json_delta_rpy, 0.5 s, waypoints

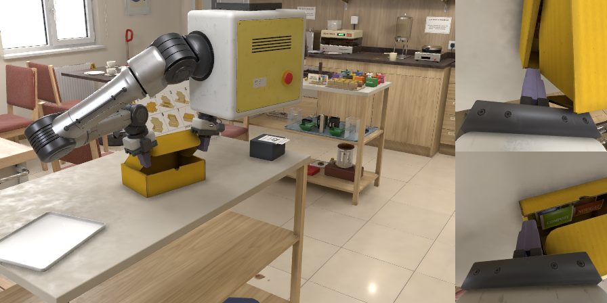R 311 -89 128, 1 21 -98, 3 98 21, 0. L 318 154 127, 0 -21 -98, -3 -98 21, 0. Base. Camera -955 973 665, 69 -65 -32, -68 -73 0

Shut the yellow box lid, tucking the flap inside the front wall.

{"right": {"position": {"x": 32.8, "y": -10.6, "z": 38.6}, "rotation": {"roll": -4.9, "pitch": 0.6, "yaw": 0.2}}, "left": {"position": {"x": -5.3, "y": -0.4, "z": -6.3}, "rotation": {"roll": 0.1, "pitch": 0.2, "yaw": -0.1}}}
